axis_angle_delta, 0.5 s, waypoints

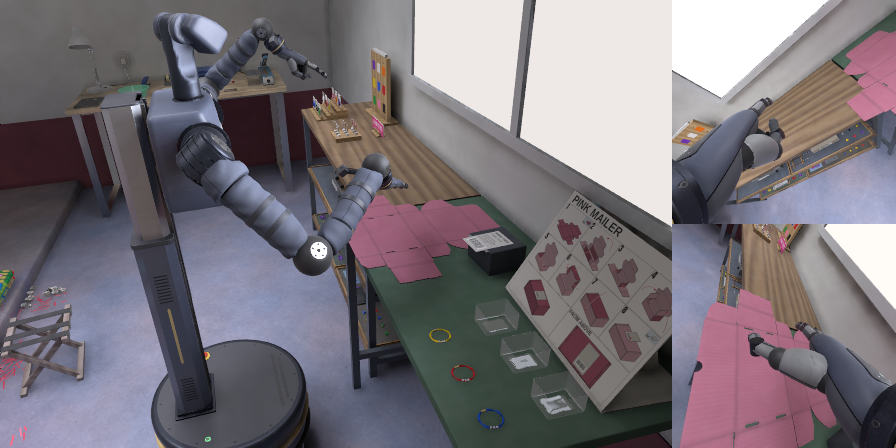R 551 -76 898, 8 6 -100, 54 84 9, 75, tips 84 58 92, 26 143 97, 4 153 102, -18 145 97, -39 124 84. L 420 444 1168, 0 0 -100, -100 0 0, 0, tips 27 -83 87, 27 -143 97, 5 -40 64, -9 -38 58, -21 -38 54. Base. Camera 97 -1389 1601, 20 86 -47, 97 -25 -6

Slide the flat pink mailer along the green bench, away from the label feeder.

right position: -1.7 -1.1 0.0; rotation: 0.02 0.89 -0.46 10.4; gripper: 7.5; thumb: 0.1 -0.1 0.0; index: 0.0 0.0 0.0; ring: 0.0 0.0 0.1; little: 0.0 0.0 0.0
left position: 0.0 0.0 0.0; thumb: 0.0 0.0 0.0; index: 0.0 0.0 0.0; middle: 0.0 0.0 0.0; ring: 0.0 0.0 0.0; little: 0.0 0.0 0.0
base: 0.0 0.0 0.0
